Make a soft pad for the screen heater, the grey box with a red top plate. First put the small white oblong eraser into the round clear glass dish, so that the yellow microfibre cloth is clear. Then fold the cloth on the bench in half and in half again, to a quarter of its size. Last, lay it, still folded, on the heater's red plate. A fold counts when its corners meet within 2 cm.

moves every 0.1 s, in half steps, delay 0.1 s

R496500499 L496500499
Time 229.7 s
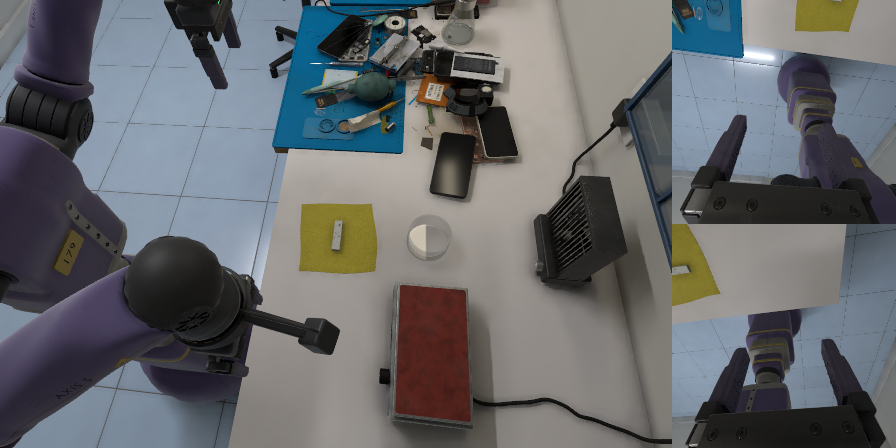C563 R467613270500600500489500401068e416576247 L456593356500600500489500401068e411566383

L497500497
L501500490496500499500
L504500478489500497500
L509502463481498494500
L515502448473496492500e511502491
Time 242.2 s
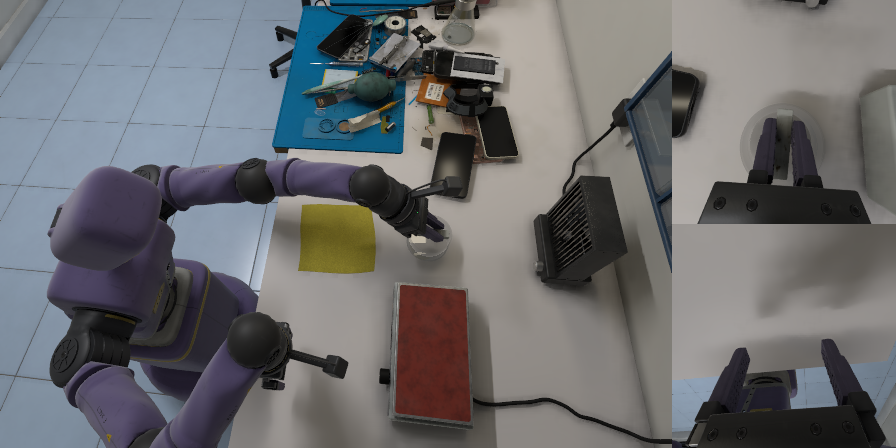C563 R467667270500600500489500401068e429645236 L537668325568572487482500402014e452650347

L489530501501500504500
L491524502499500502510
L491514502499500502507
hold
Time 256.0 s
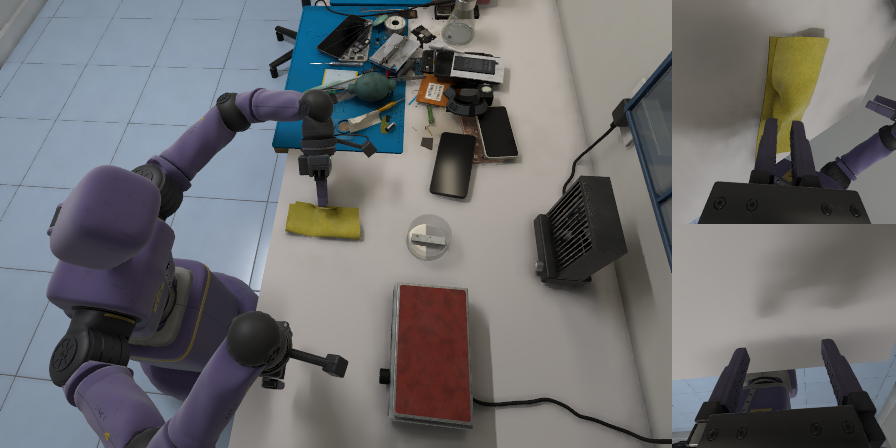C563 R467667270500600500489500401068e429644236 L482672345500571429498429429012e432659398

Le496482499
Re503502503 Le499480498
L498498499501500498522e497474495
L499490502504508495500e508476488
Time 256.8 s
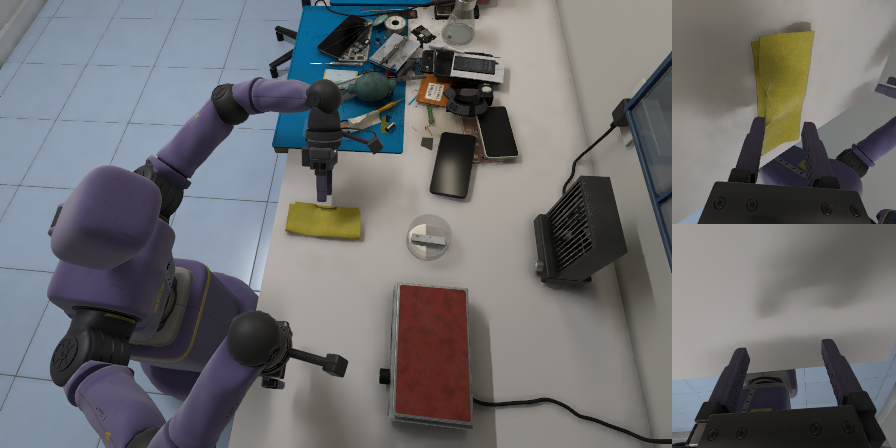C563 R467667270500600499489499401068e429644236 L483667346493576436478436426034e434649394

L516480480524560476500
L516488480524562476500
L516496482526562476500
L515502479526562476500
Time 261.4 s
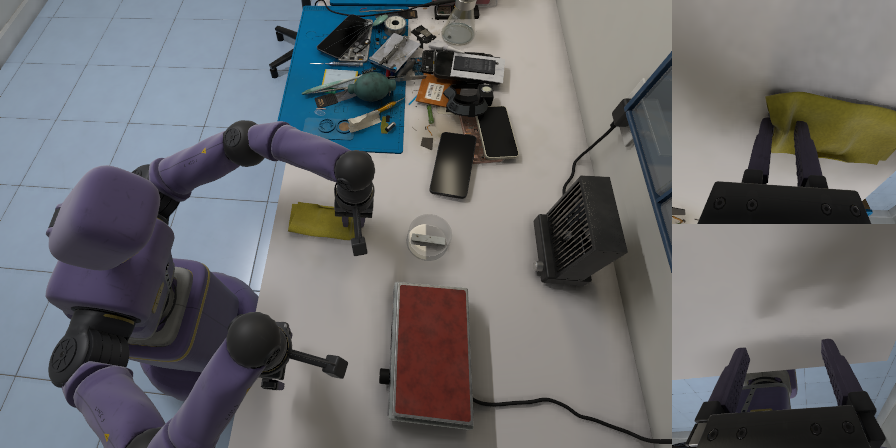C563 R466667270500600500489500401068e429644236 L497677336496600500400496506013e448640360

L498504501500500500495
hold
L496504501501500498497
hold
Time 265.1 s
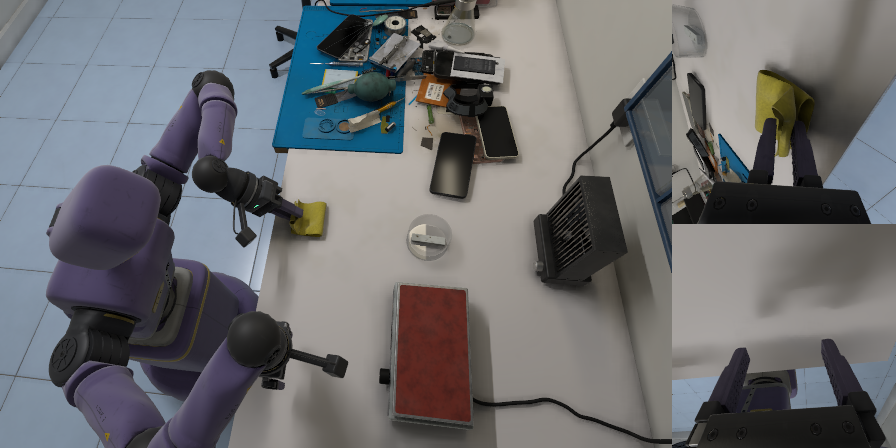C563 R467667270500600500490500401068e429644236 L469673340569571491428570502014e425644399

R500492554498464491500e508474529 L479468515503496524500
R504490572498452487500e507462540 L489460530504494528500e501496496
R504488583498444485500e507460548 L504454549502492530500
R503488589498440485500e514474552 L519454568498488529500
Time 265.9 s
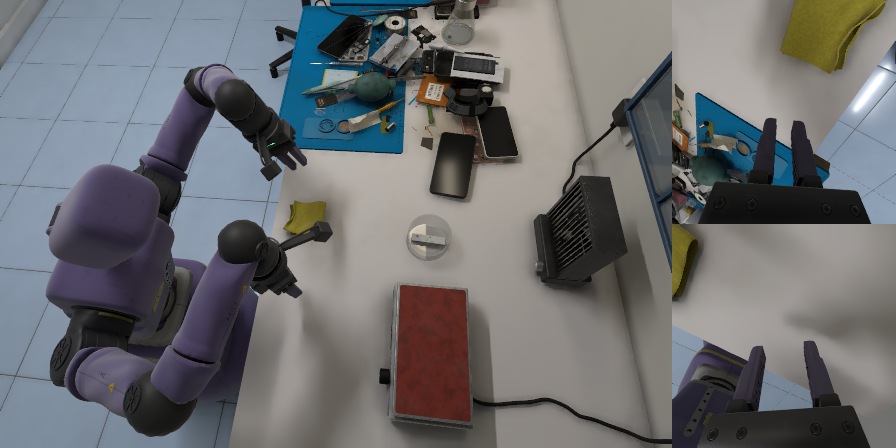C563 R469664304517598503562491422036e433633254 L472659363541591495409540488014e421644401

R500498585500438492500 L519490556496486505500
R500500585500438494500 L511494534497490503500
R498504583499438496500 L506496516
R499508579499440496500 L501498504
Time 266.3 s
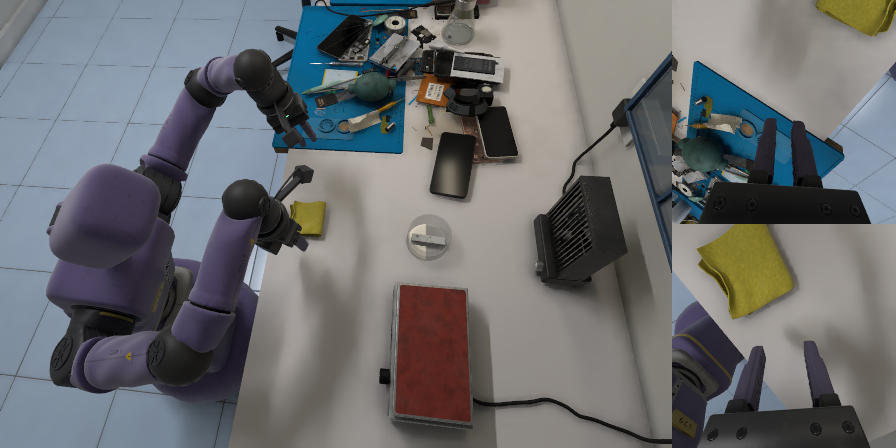C563 R469664323519598510590487459036e437634268 L476657374537593495409535479014e420645402

R499516566496454499500 L498498499
R497524551491468502500
R498528535491482503500
R498524520490492505500
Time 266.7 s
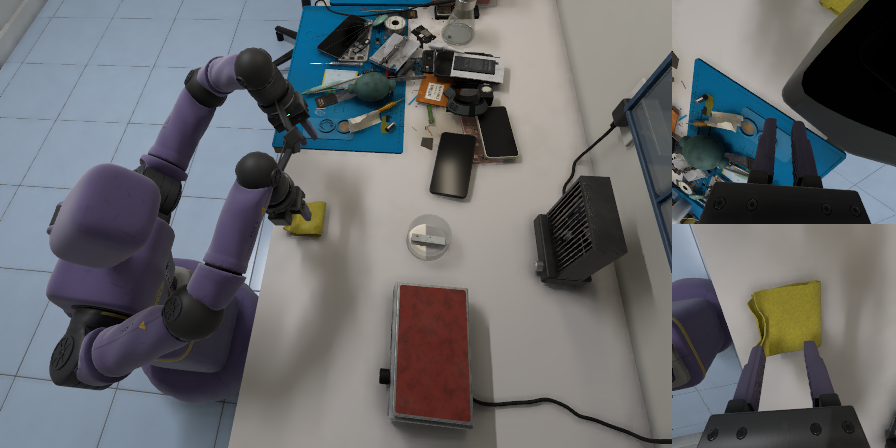C563 R470668337515598511598486490036e437638283 L476657375537593496409535479014e421645402

R498514508
hold
hold
hold
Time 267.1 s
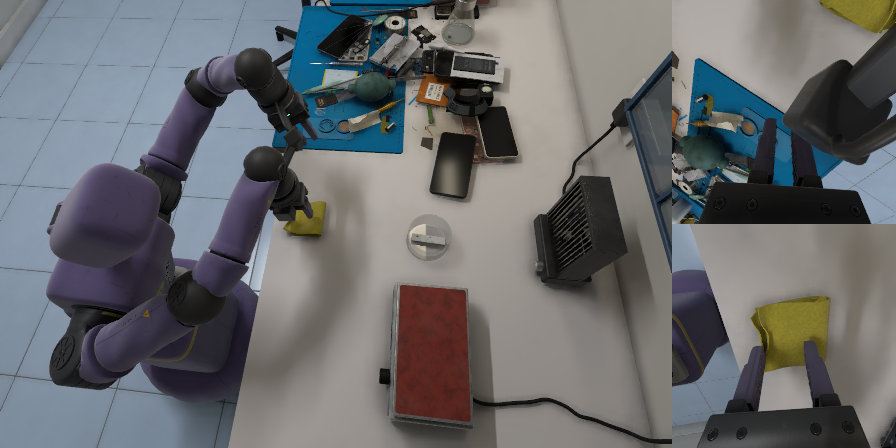C563 R470671339513599507599488492036e436640289 L476657374537593496409536479014e421645402

hold
hold
R495498496
R493498496
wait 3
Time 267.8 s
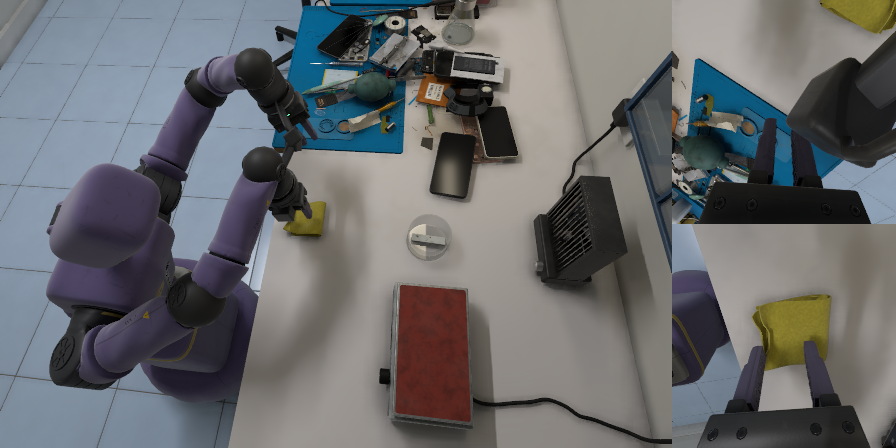C563 R469671339513599508599488492036e437639288 L476657374537593496409535479014e421645402

R494500498
R492502500
R489504501
R489506501
R492508500
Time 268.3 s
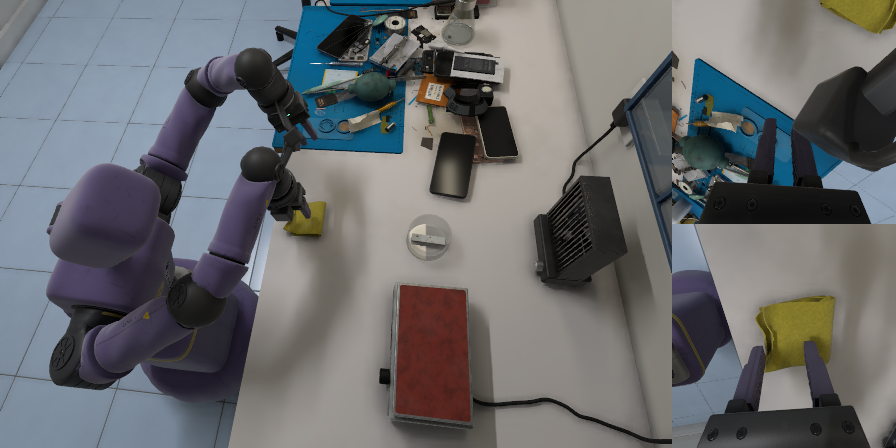C563 R468672339513599508599488492036e437640288 L476657374537593496409535479014e421645402

R494510498
R497510497e500502500
R499510498
R497510497
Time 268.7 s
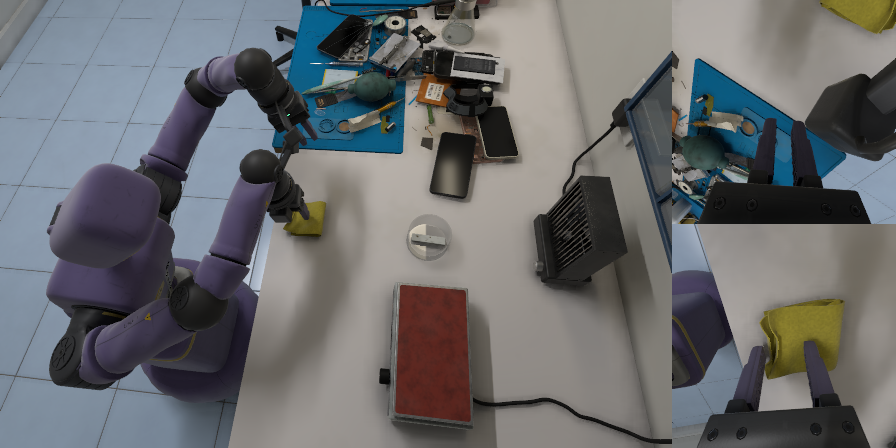C563 R468674340513599508599488492036e437640287 L476657375537593496409535479014e421645402

R497510497
R497510497
R496510499
R496510499
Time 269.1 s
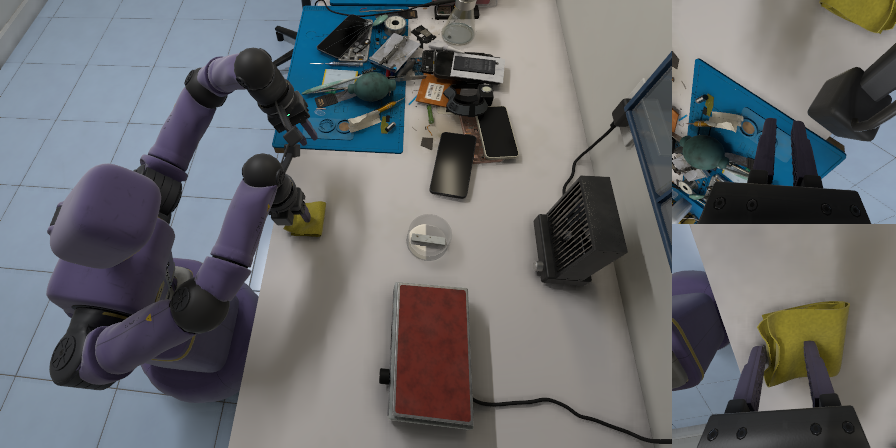C563 R468676340513599508599488492036e438641286 L476657374537593496409536479014e421645402

R497498497
hold
hold
R496500499
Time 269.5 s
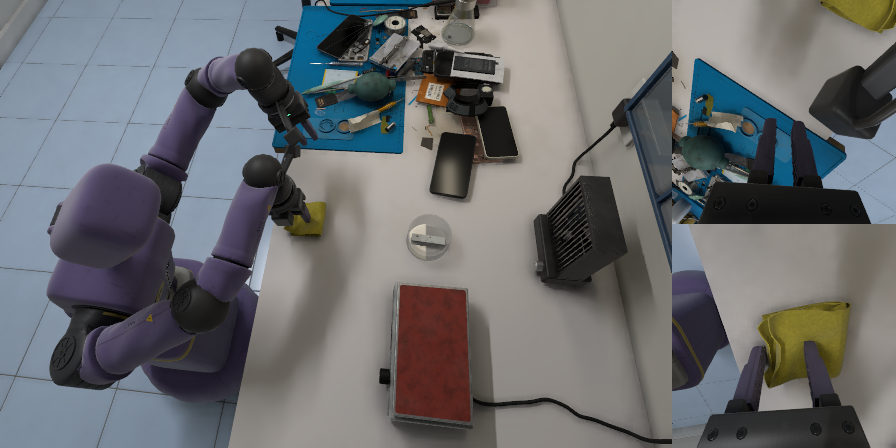C563 R468677340513599508599488492036e438641286 L476657375537593496409535479014e421646402

hold
hold
R496502499
R496504499500500500492
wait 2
R499502498501500498492
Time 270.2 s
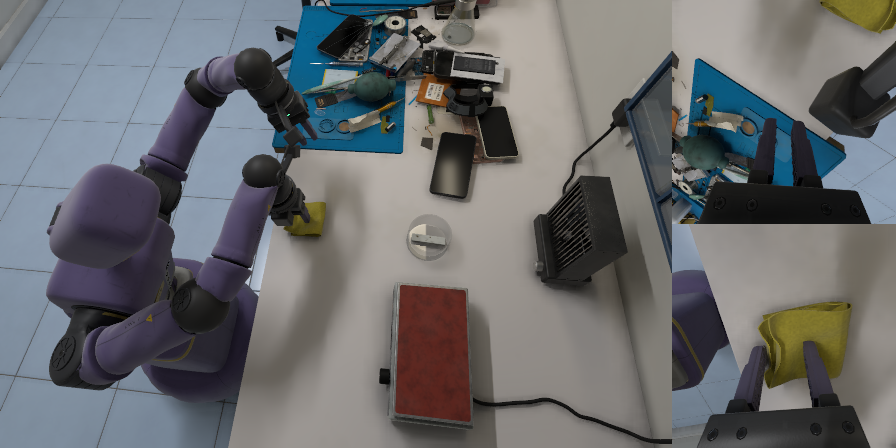C563 R467677340512599507599488492029e438641286 L476657374537593496409536479014e421645402

hold
R501502498501500498492
hold
R499502498500500500494
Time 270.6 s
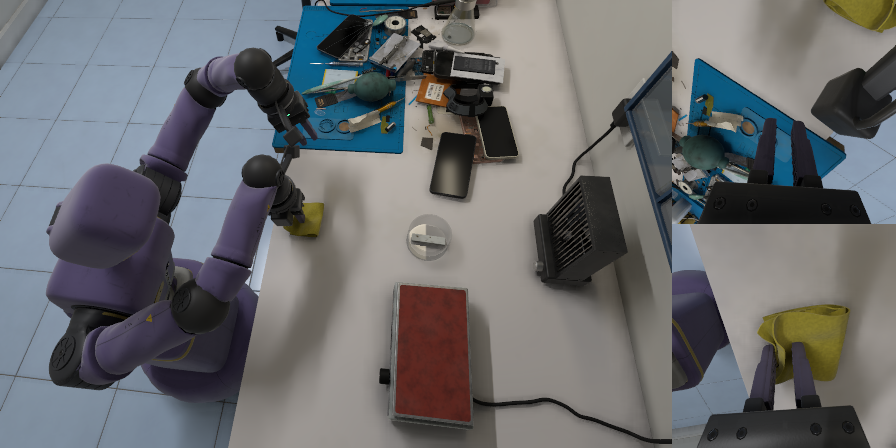C563 R468677340513599508599488492014e438641286 L476657375537593496409535479014e421645402

hold
R496504499500500500497
hold
R496504499500500500497
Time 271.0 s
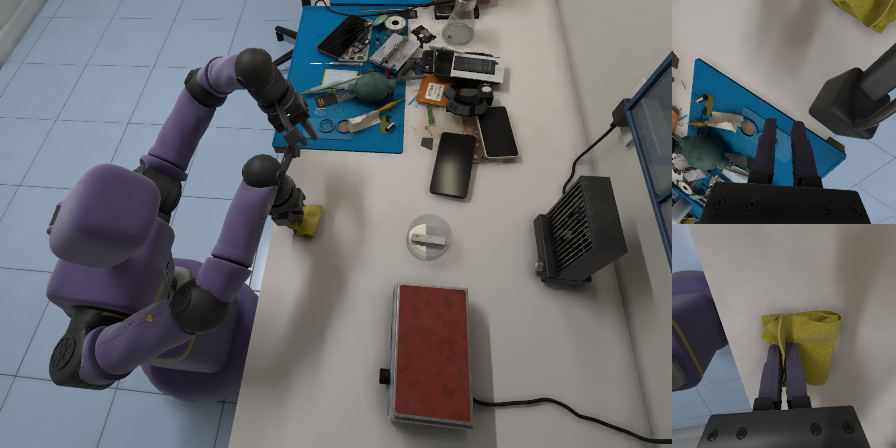C563 R468677340513599508599487492004e438641286 L476657374537593496409535479014e421645402

hold
R497504497
hold
hold
R496486499503500503500
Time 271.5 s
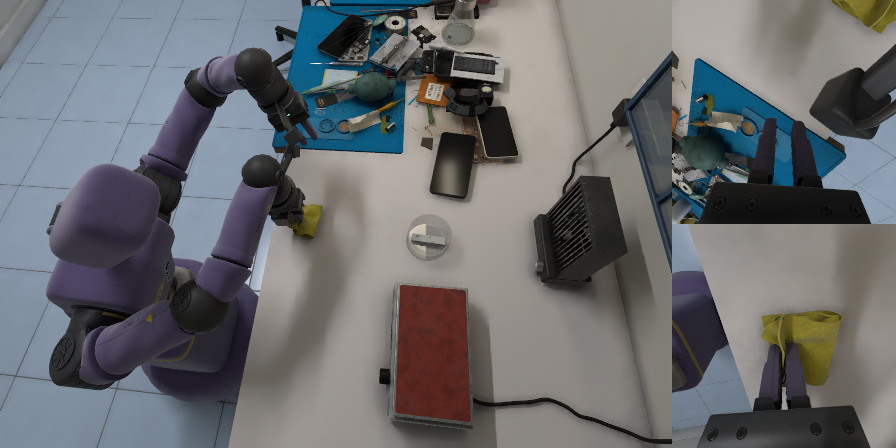C563 R468677340514599508599487492004e438641286 L476657375537593496409535479014e421645402

R496468499505498504500
R499450496507498498500
R503442490507498492500
R505448489508500488500
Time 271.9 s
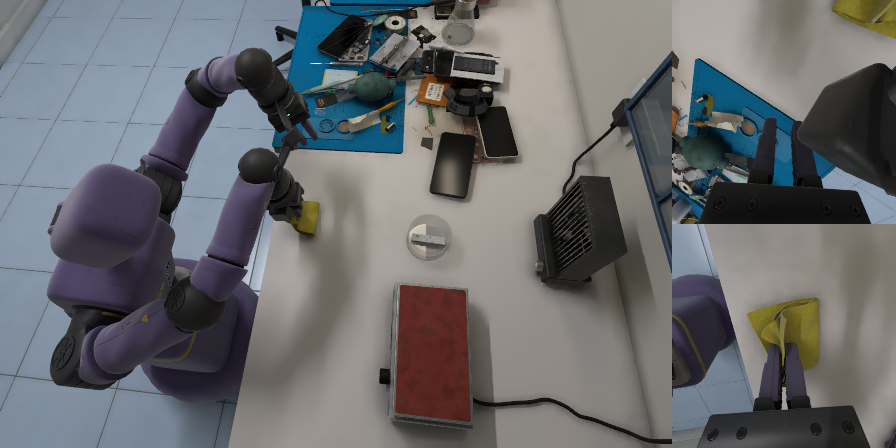C563 R468669339514598512599487492004e437639286 L476657374537593496409535479014e421645402

R507462492506500487500
R504480495
hold
R497500497501500498500
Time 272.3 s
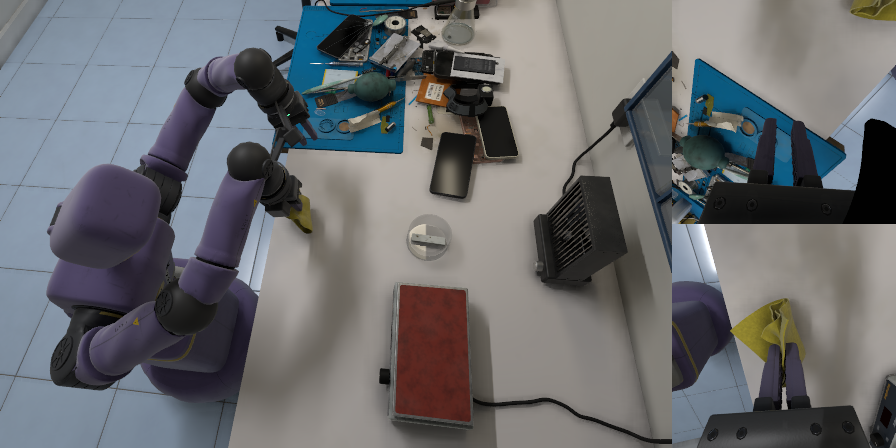C563 R470662338520597515598481492004e435635285 L476657374537593496409536479014e421645402

R497500497
hold
hold
hold
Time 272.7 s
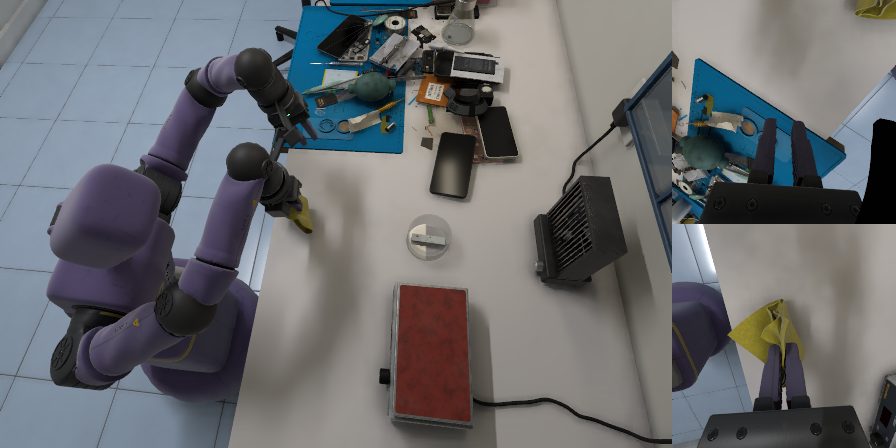C563 R470662338520597515598481492004e435635284 L476657374537593496409535479014e421645402

R500484494502500494500
R505466489502498488500
R513446485501498482500
R520432477501500475500
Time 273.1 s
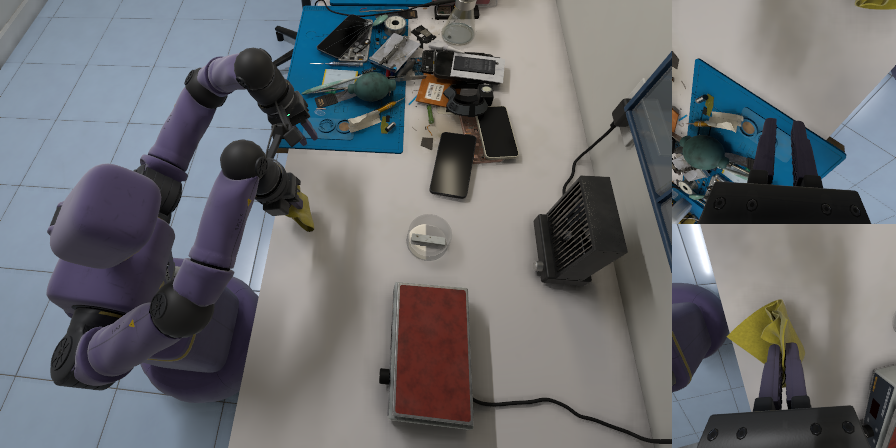C563 R471657337526595516596475493004e435633283 L476657374537593496409535479014e421645402

R531434459500500471500e485472481
R546446445498500470500e491482468
R555462433497502474500e502494465
R558478425495502475500e510502461
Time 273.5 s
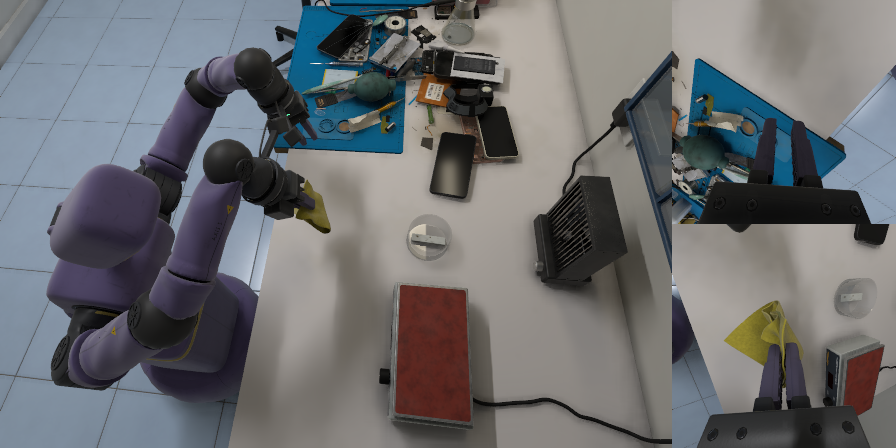C563 R480644327545588516589456493004e431628279 L476657374537593496409536479014e421646402

R561486422492504477500e508508461
R561490422492504479500e508510467
R561492422492504479500
R561492420492504477500
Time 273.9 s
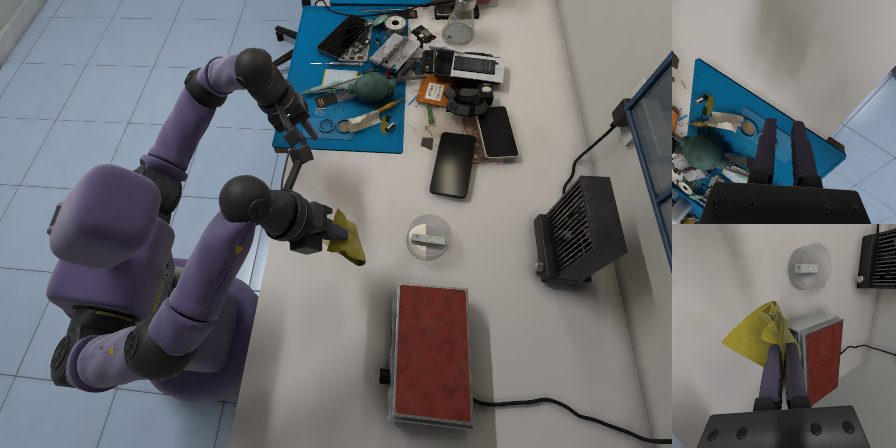C563 R494641310559580510581441494004e432628269 L476657374537593496409535479014e421645402

R559492422494504477500
R558494424494504479500
R554498431496504480500
R547502439497504482500
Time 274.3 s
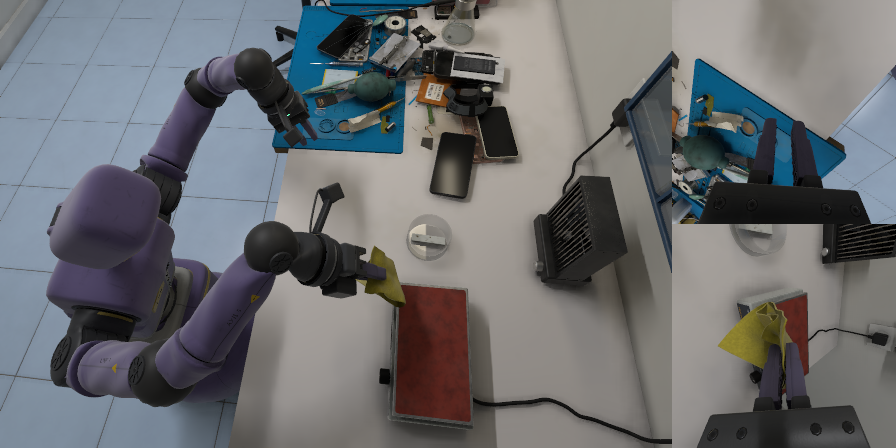C563 R508639294571570505571429495004e434631262 L476657374537593496409536479014e420646402

R544504442497506482500
R541508447499506483500
R532508457500504485500
R519506470499504489500
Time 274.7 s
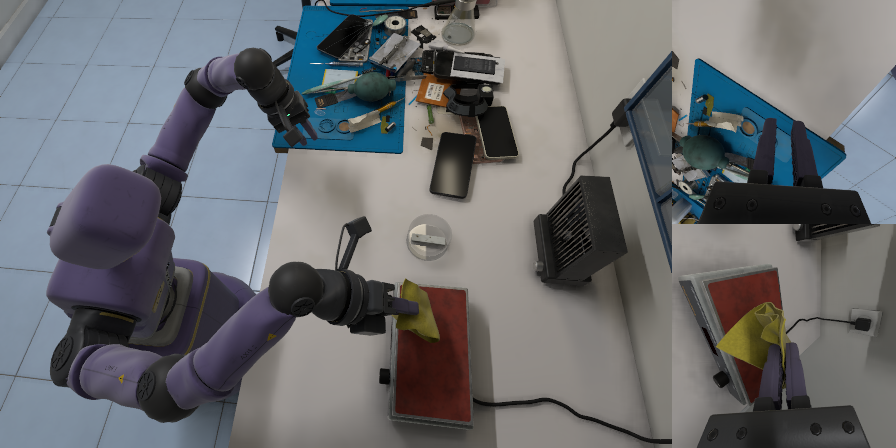C563 R518640282579561501561421494004e435635258 L476657374537593496409536479014e420646402

R506502485
R499500496
hold
hold
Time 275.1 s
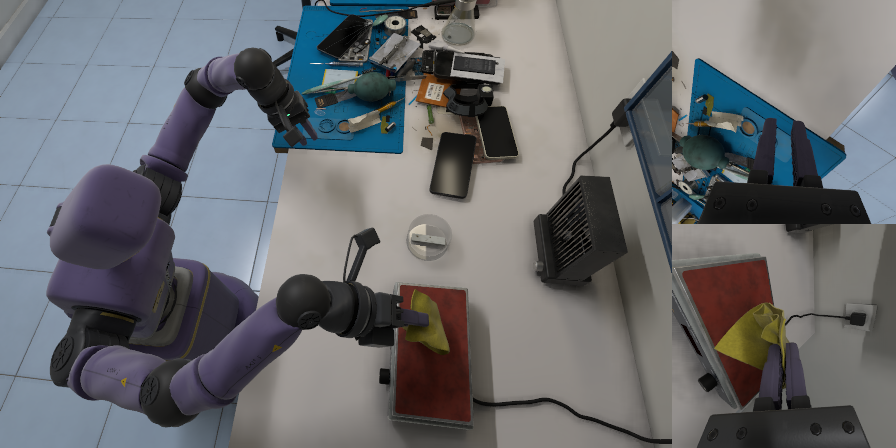C563 R521641279581559500559419493004e436636256 L476657375537593496409536479014e420646402

hold
hold
R494500500
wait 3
R502510492
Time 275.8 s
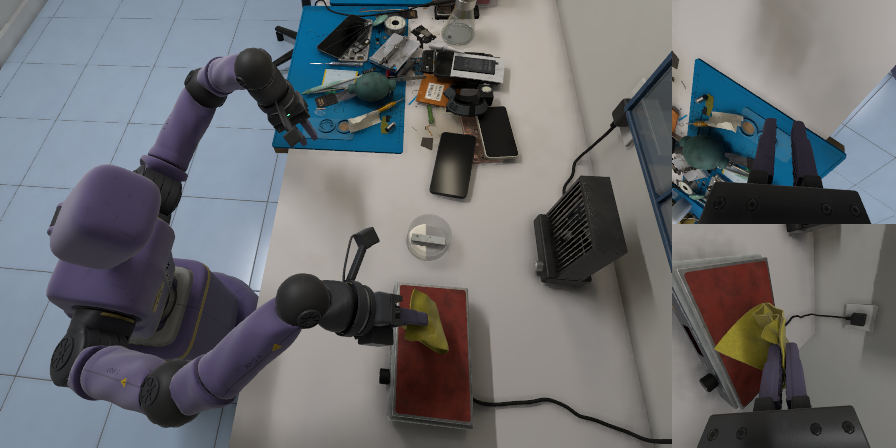C563 R520641279581559500559419493004e436636256 L476657374537593496409535479014e420646402

R511520484
R517528478499500502500
R518532476
R512534481501500502500
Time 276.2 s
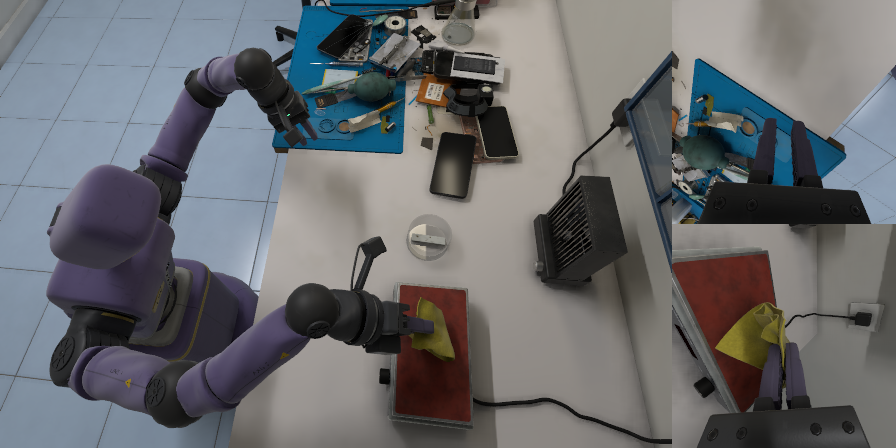C563 R523645276580560500559420494004e437639256 L476657374537593496409536479014e420646402

R507534483501500502500
R502532488501500504500
R495528494501500504500
R490524497501500504500e502504499
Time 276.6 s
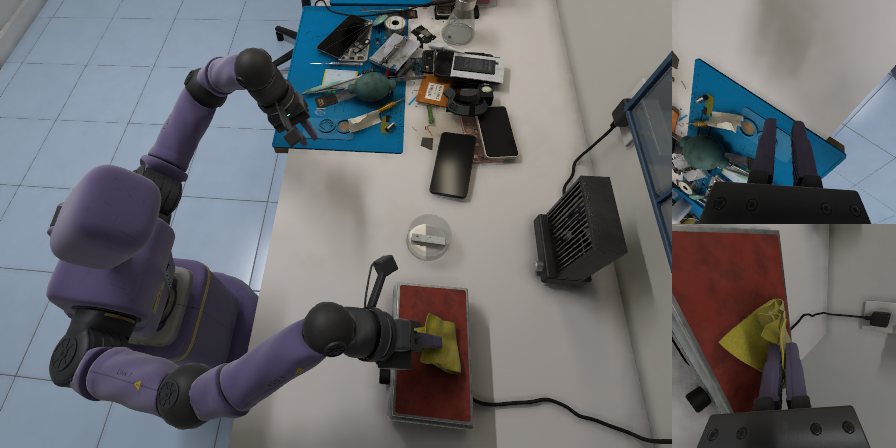C563 R526653273579562500562422493004e438643256 L476657374537593496409536479014e420646402

R490520497501500504500e502504501
R490510499
hold
hold
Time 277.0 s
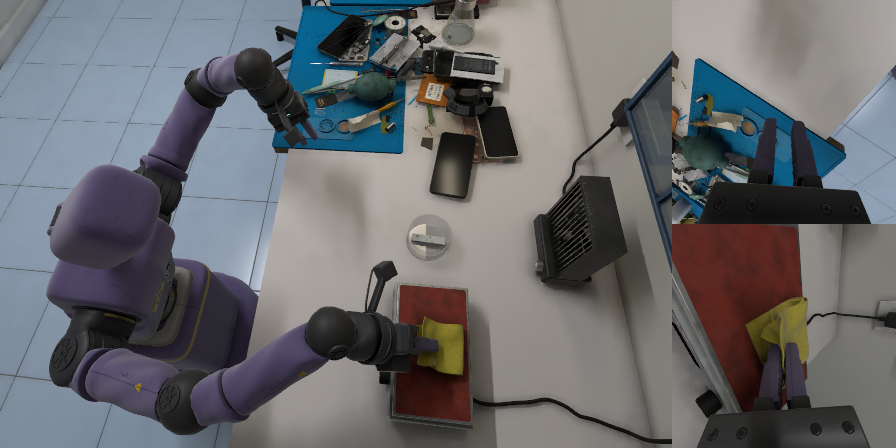C563 R526657273577564500564423493004e438643254 L476657374537593496409536479014e420646402

hold
R496500499500500500512
hold
hold
hold
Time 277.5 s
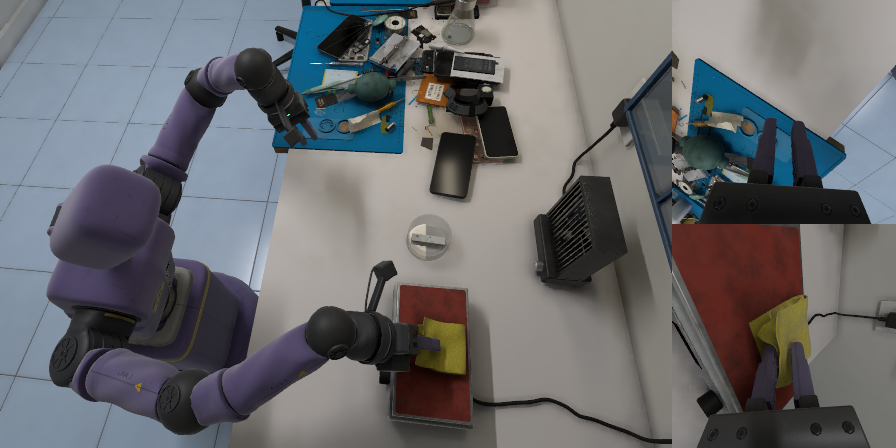C563 R526657273577564500564424493015e438643254 L476657374537593496409535479014e420646402

R486496498
R473490500
R462480501
R456470501
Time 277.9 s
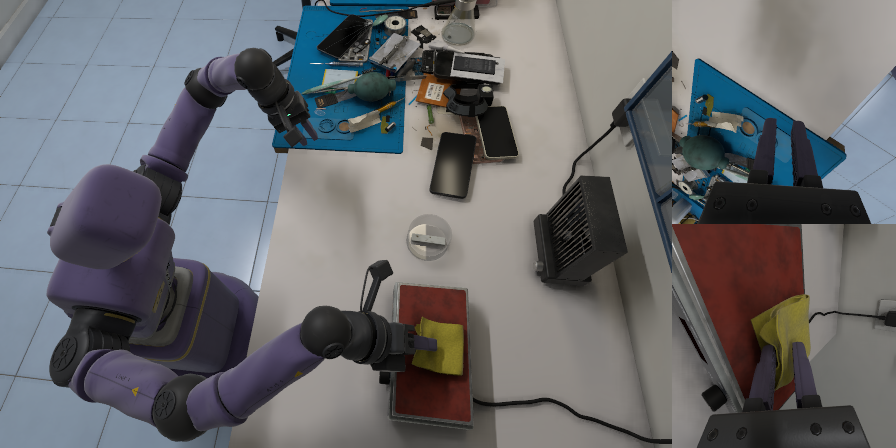C563 R523656273577564500564424493016e437642251 L476657374537593496409535479014e420646402

R462468501508508500500
R477472501523524501500
R492480500539540501500
R501488498552550501500
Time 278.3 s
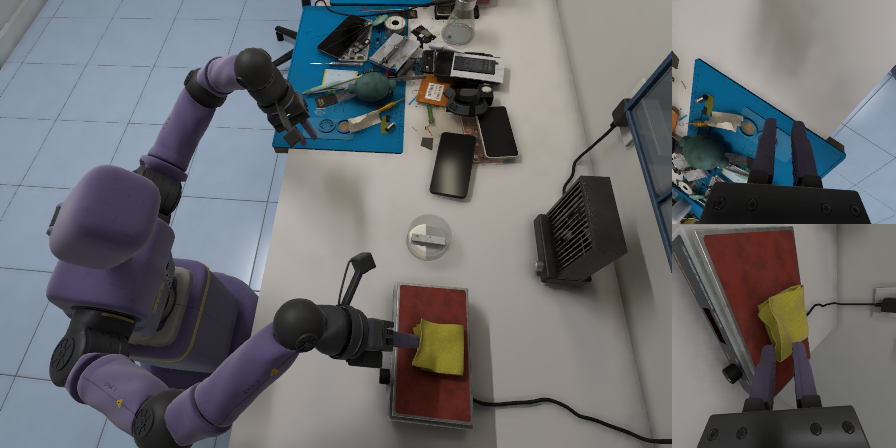C563 R516650274577564499563424481016e434639248 L476657374537593496409535479014e420646402

R505494497558556501500
R507498498560560501500
R507500498558560501526
R507502498558560501500
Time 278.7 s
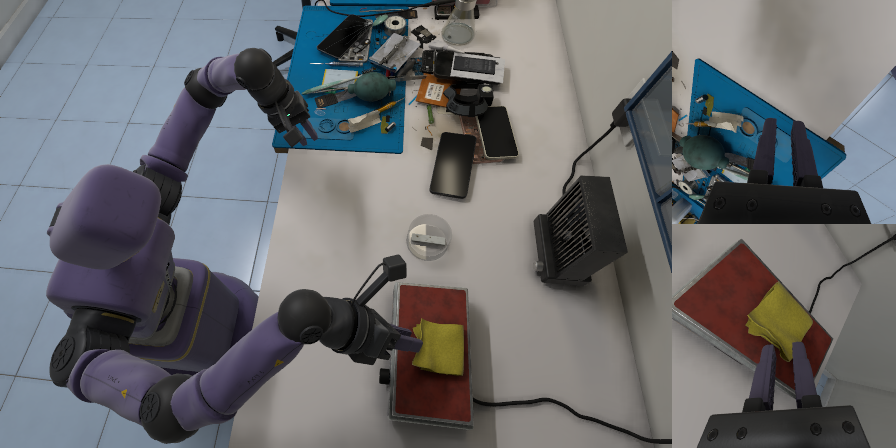C563 R518648273574567495544445429016e436639253 L476657374537593496409535479014e420646402

R507504496558558501500
R507508496554554501500
R505508497546546501500
R500504500532532499500
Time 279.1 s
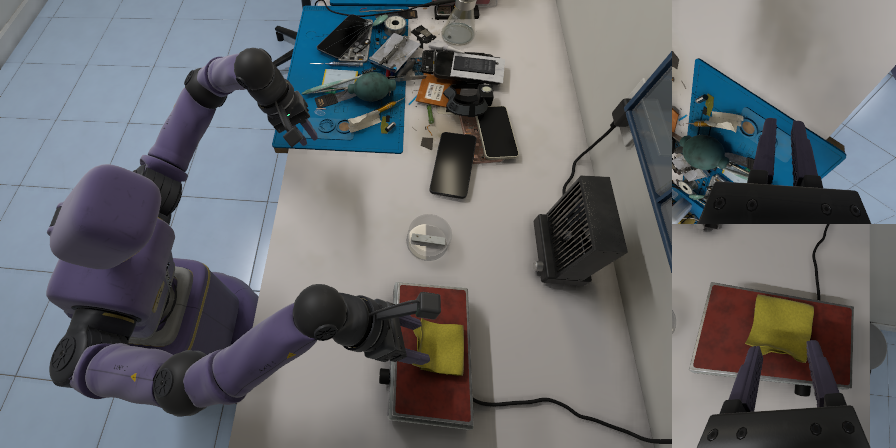C563 R521649273570571492505484401042e438639261 L476657374537593496409536479014e420646402

R496502499517518499500
hold
R494500498502500501500
hold
